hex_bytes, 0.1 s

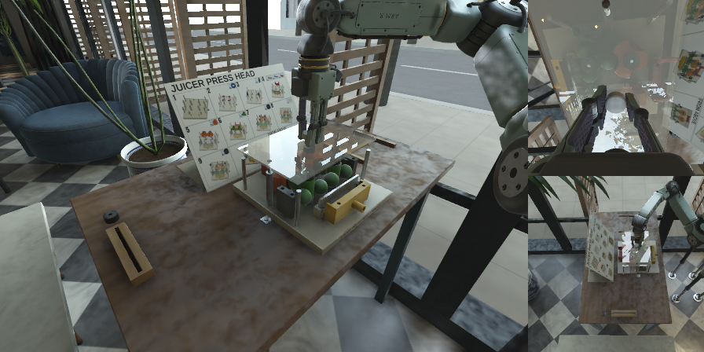R 104 255 576, 1 100 0, -58 0 81, 30. Base. Camera 422, -1 54 84, 100 1 0

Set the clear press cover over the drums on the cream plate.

7FD7FC80E7F4807801D26800800800
